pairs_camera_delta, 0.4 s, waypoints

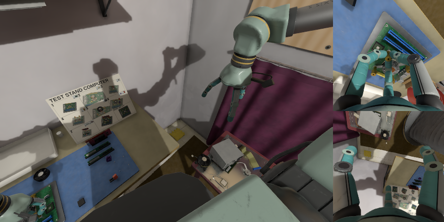R 220 -34 497, 0 70 71, -90 31 -31, 142, tips 0 -82 147, 71 41 147, -71 41 147. L -482 383 483, -1 70 71, 30 68 -67, 9, tips 0 12 146, 11 -6 146, -12 -7 146. Base. Camera 1475, 0 -70 -71

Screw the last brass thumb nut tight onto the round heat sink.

R: position x=+0 y=+0 z=+0 | L: position x=+0 y=-1 z=-1 rotation rx=-0.1 ry=-1.8 rz=-1.9 grip=-9 thumb thumb_x=+0 thumb_y=-5 thumb_z=-2 index index_x=-8 index_y=+5 index_z=-4 middle middle_x=+7 middle_y=+4 middle_z=-4 | base forward=+0 left=+0 turn_left=+0.0
